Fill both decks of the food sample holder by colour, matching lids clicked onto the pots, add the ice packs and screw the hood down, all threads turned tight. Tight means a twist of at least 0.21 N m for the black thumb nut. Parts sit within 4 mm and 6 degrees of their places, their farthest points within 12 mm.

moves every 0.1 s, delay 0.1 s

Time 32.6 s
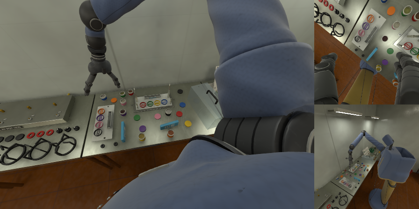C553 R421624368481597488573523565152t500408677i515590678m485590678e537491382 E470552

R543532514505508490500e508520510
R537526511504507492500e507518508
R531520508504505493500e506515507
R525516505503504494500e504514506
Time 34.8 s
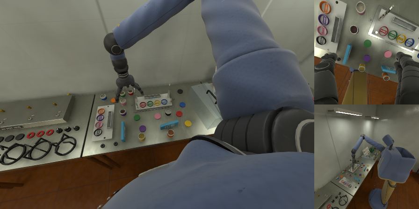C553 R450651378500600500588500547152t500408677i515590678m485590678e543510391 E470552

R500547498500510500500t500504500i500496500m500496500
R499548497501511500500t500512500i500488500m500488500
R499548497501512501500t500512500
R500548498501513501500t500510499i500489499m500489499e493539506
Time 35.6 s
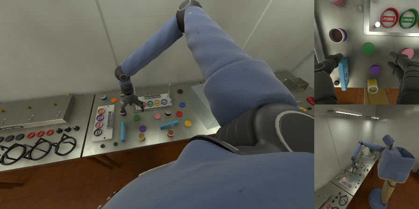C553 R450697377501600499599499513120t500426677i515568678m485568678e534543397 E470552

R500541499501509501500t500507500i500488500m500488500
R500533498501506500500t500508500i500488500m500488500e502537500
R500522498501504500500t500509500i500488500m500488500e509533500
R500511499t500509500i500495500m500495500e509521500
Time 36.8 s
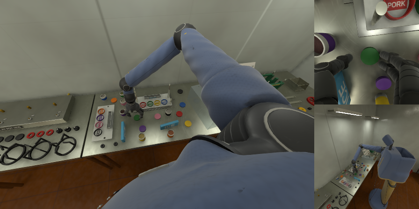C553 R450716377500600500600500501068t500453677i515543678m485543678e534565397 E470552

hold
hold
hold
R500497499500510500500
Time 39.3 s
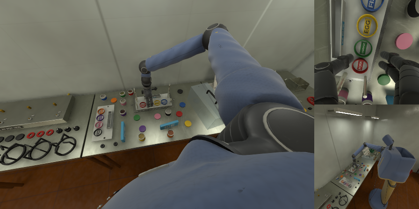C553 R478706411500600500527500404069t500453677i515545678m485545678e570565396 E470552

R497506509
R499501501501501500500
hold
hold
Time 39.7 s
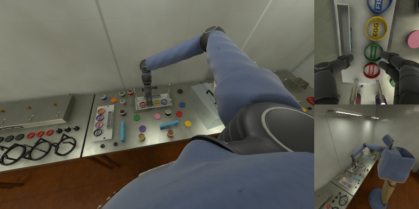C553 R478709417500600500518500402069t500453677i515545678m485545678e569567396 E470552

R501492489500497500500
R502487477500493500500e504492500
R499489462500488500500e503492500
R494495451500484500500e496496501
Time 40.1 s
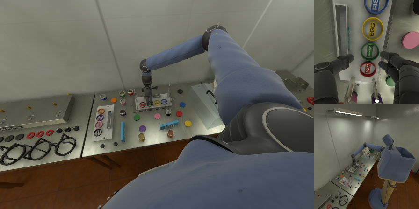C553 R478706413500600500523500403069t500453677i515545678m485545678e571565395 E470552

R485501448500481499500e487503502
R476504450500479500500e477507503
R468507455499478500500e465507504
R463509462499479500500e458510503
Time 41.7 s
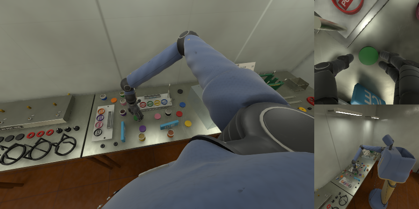C553 R452719377500600500577500436069t500453677i515545678m485545678e540573397 E470552

R500505499t500505500i500496500m500496500
Rt500499500i500499500m500499500
R500503499
Rt500499500
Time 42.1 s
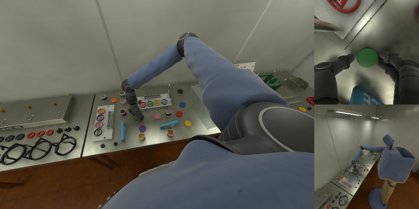C553 R452721378500600500577500436066t500456677i515544678m485544678e539574397 E470552

Rt500504500i500496500m500496500
R500501499t500505500
R500500499
Rt500505500i500495500m500495500
Rt500505500
Rt500505500i500496500m500496500
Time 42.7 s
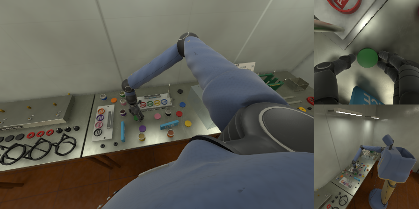C553 R452720377500600500577500436058t500460677i515540678m485540678e540574397 E470552

Rt500505500i500496500m500496500
Rt500505500i500496500m500496500
Rt500500499i500496500m500501500
Rt500502499i500499500m500499500
Rt500505499i500498500m500497500
R500498499t500509499i500496500m500495500
R499489499m500494499
R498477501t500508498i500494499
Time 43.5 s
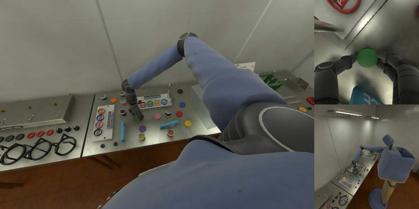C553 R452720377500600500577500436052t500464676i515537678m485538678e540574397 E470552

R493465509500501500500i500493499m500493499
R487460517500502500500t500508498m500493499e496475502
R481463526500503500500
R477468532500503499500
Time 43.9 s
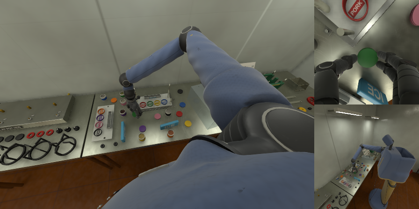C553 R449708381500600500576500435051t500464676i515537678m485537678e540566398 E470552

R475474535500503499500
R474476537500503500500
R474480538500503500500e479490498
R473482539501503500500
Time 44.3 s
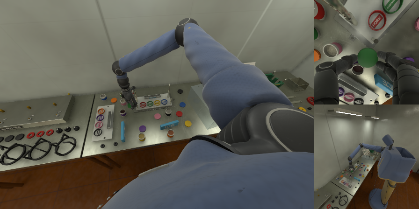C553 R440697395500600500573500432050t500464676i515537678m485537678e535559398 E470552

R472484539501503500500
R472486539501503500500
R472488541501503500500
R472491541501503500500
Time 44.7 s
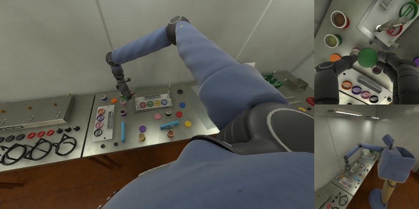C553 R427690415500600499570499428050t500464676i515537678m485537678e523557396 E470552

R472496541501503500500
R472501540501503500500
R474511536
R479520530502502501500
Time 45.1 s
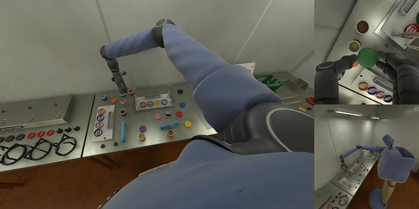C553 R415689433500600498566498425050t500464676i515537678m485537678e506560392 E470552

R487522518
R495520507502501500500
R500511501
R501504498
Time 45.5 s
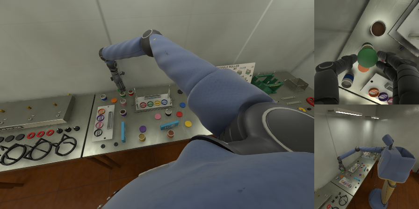C553 R409698442500600499565499424050t500464676i515537678m485537678e494569386 E470552

hold
hold
R501508498
R501517497
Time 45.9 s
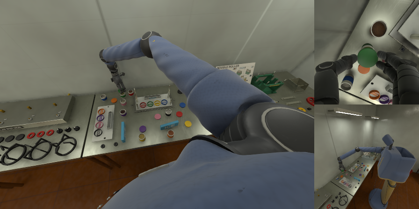C553 R408699442500600500565500424050t500464676i515537678m485537678e493569386 E470552

R501520497
R500516498
R500513498
R500508498
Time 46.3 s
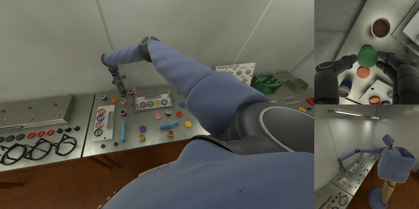C553 R409707442500600500565500424050t500464676i515537678m485537678e492575385 E470552

R501505498
hold
hold
R501493498e499496500
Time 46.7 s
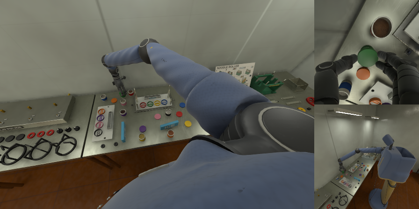C553 R408709443500600500565500424050t500465676i515537678m485536678e490576385 E470552

R501482498
R500474498t500507499i500492498
R500473498t500507499i500490498m500498500
R501483497
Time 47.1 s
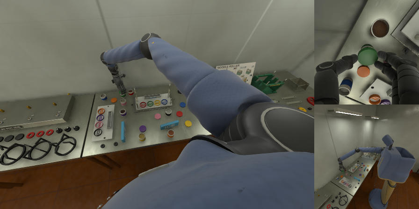C553 R409702442500600500565500424047t500466676i515538678m485532677e493570386 E470552

hold
R500499498
hold
R500497498
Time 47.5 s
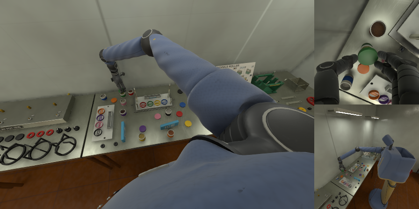C553 R409698442500600500565500424047t500466676i515538678m485532677e494568387 E470552

R501489496
R503481492500501500500
R509482482
R513488471500501500500
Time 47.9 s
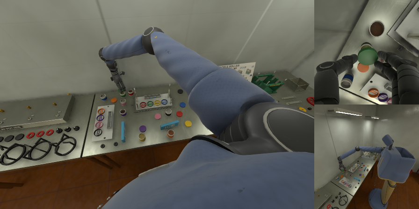C553 R410694441500600500564500424047t500466676i515538678m485532677e497565388 E470552

R516495467500502500500
R516499467499502500500
R516501466499502500500
R515503466499502500500e519500505
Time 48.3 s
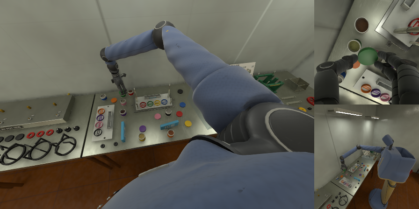C553 R416692428500600501563501422047t500466676i515538678m485532677e510561393 E470552

R515504466499502500500
R516504467500502499500i500489498
R516505467499503499500
R515505467499503500500
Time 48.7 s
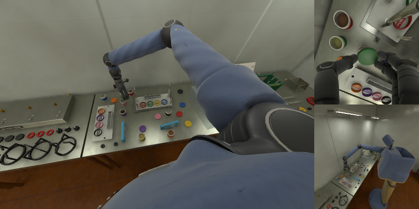C553 R422694416500600500560501420047t500466676i515538678m485532677e520561395 E470552

R515506467499502500500
R516507467500502500500
R516508467500503500500
R515509467499503500500e511508501
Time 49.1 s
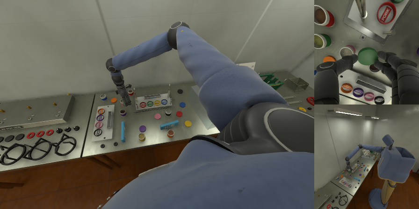C553 R430697400500600501557501418047t500465676i515538678m485532677e527563396 E470552

R515509468499502499500
R515509468499502499500
R515510468500502500500
R515512468500502500500
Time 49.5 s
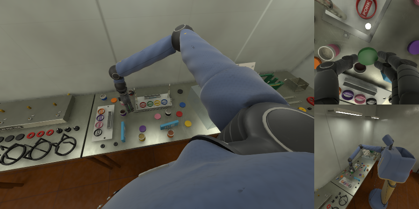C553 R437702387500600500554500416047t500465676i515538678m485532677e532566397 E470552

R514515469499502500500
R512517472499502500500
R509518479e503512499
R506516487
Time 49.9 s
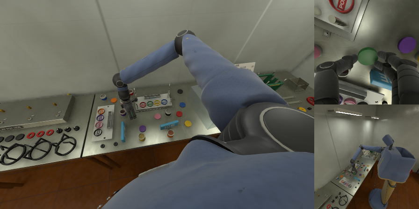C553 R442707376500600500552500414047t500465676i515538678m485532677e536572397 E470552

R502509493
hold
hold
hold
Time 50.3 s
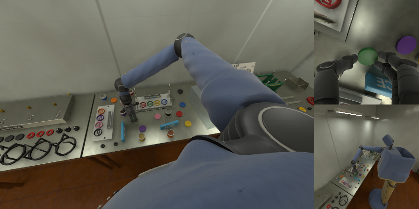C553 R444713371500600500551500414047t500465676i515538678m485532677e535575396 E470552

R500503499
R500508499
R500510499
R500508499
R500504499501501500500
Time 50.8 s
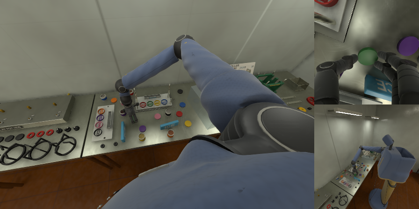C553 R444716371500600499551499414047t500465676i515538678m485532677e535577396 E470552

hold
hold
hold
hold
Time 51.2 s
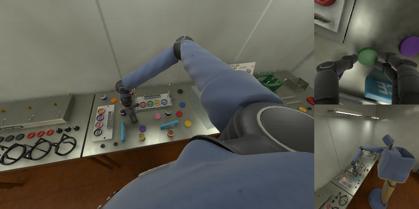C553 R444718371500600500550500414047t500465676i515538678m485532677e535578396 E470552

R499501498
hold
hold
R500499499t500507499i500493498m500496499
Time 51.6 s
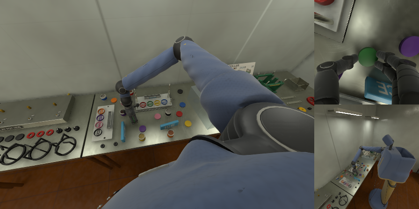C553 R444718371500600500550500414044t500467676i515534678m485533678e535578396 E470552

hold
hold
R500500499
R500501499
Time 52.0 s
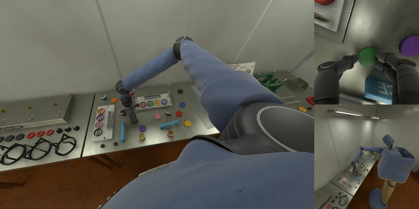C553 R444718371500600500550500414044t500467677i515534678m485533678e535578396 E470552

hold
hold
R500500498t500504499i500496499m500498500
R500499498t500500499i500500501m500500501
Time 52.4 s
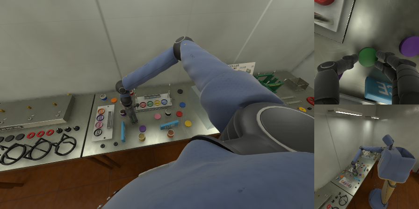C553 R444718372500600500550500414044t500467677i515534677m485533677e535578396 E470552

Rt500498500i500502500m500502500
R500499499t500497500i500503500m500503500
Rt500496500i500505500m500505500
Rt500491500i500509500m500509500
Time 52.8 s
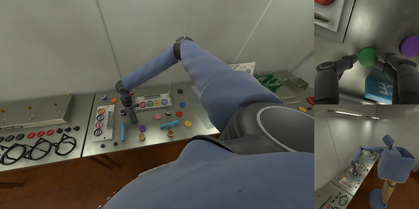C553 R444718371500600500550500414049t500464677i515536677m485535678e535578396 E470552

Rt500489500i500509500m500509500
Rm500507500
hold
R500497498
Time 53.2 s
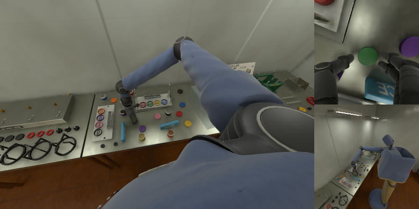C553 R444718371500600500550500414068t500454677i515545677m485544678e535578396 E470552

R500492498
R499487499
R500486499
R501488499
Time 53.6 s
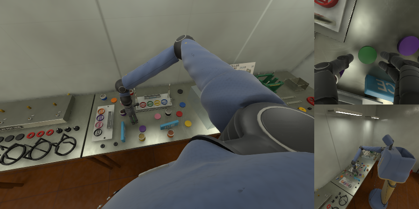C553 R445716371500600500550500414070t500453677i515545677m485545678e535577396 E470552

R501496500
R502503500
hold
hold
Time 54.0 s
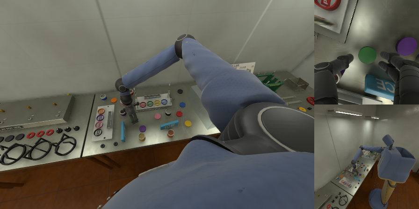C553 R445714372500600500550500414070t500453677i515545677m485545678e536576397 E470552

hold
R500499498
hold
hold
R499507499
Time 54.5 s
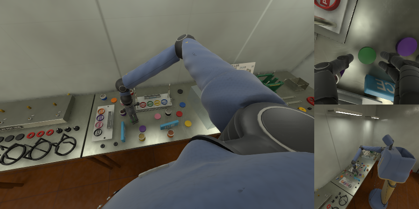C553 R445715372500600500550500414070t500453677i515545677m485545678e537576396 E470552

R498514498
R498515498t500504499i500498500m500498500
R499510498t500502500m500499500e497505499
R500505498t500503500m500498500
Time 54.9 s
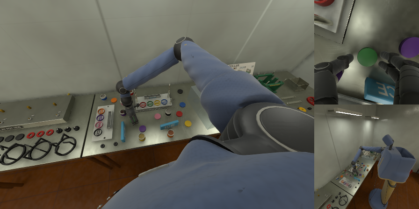C553 R445719371500600500550500414069t500454676i515545677m485545678e535579396 E470552

Rt500500501i500499501m500499501
R499500498
hold
Rt500504500i500496500m500496500
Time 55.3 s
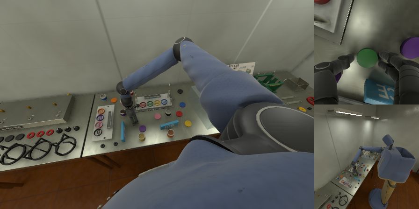C553 R445720371500600500550500414066t500455677i515543678m485543678e534579396 E470552

Rt500505500i500495500m500495500
R499500499t500505500
Rt500505500i500495500m500495500
Rt500506500i500495500m500495500
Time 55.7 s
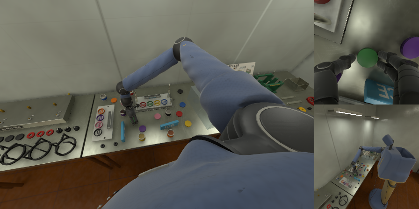C553 R445720372500600500550500414059t500459677i515540678m485540678e534579396 E470552

R500500498t500506500i500495500m500495500
Rt500506500i500495500m500495500
Rt500502499i500499500m500499500
Rt500505498i500497499m500497499
Rt500508498i500495499m500495499
Rt500509498i500494499m500494499
R500498499
R499487500
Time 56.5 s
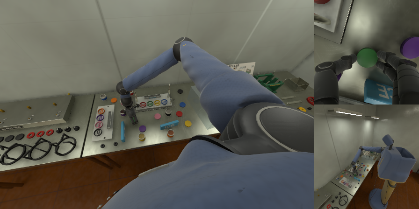C553 R445720371500600500550500414051t500463676i515536678m485537678e534579396 E470552

R497475502
R492465512
R487461524
R482465534
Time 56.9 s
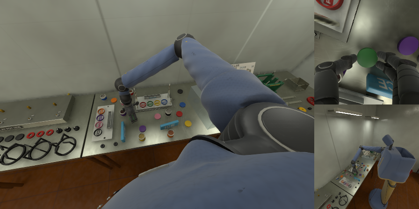C553 R444714372500600500550500414051t500463676i515536678m485537678e536574397 E470552

R479472540e489479501
R477479543
R476482545
R476485546
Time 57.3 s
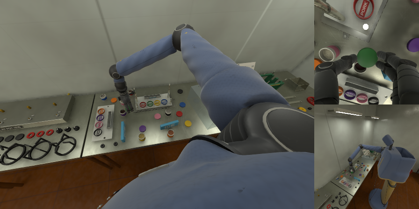C553 R435699391500600500550500414051t500463676i515536678m485537678e531565397 E470552

R476487546
R475489547
R475491546e467497494
R476493546
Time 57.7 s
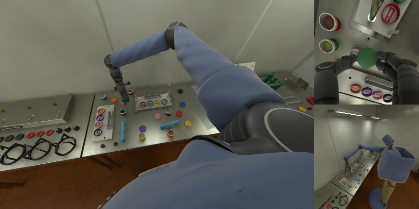C553 R424694412500600499550499414051t500463676i515536678m485537678e521563396 E470552

R476496547
R476501546
R477505542
R484511530
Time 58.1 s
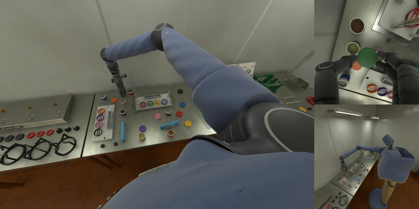C553 R414693432500600499550499414051t500463676i515536678m485537678e505563391 E470552

R491514517
R497509506
hold
hold
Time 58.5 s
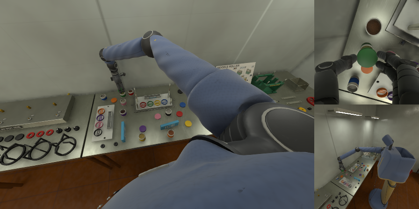C553 R409698442500600499550499414051t500463676i515536678m485537678e495569387 E470552

hold
R501509499
R502519500
R502521500
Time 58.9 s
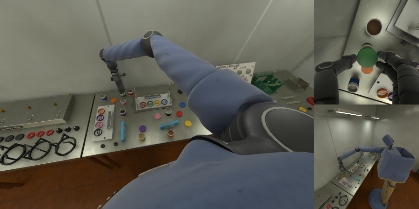C553 R409698442500600500550500414051t500463676i515536678m485537678e494570387 E470552

R501516499
R501512498
R501509497
hold
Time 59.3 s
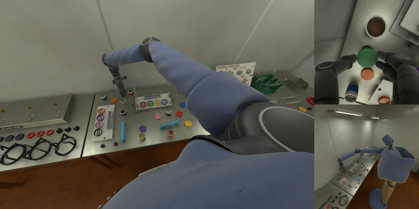C553 R410707442500600500550500414051t500463676i515536678m485537678e493576385 E470552

hold
R500502498
hold
hold
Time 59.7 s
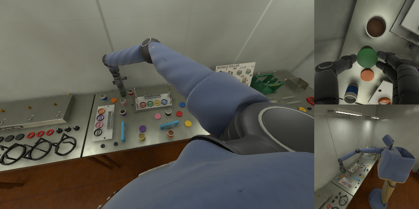C553 R409708443500600500550500414051t500463676i515536678m485537678e492576385 E470552

R501502498t500511498i500491499m500491499
R501503498t500521494i500484496m500484496
Rt500532489i500475493m500475493
R501504498
R501505498i500475493m500475493
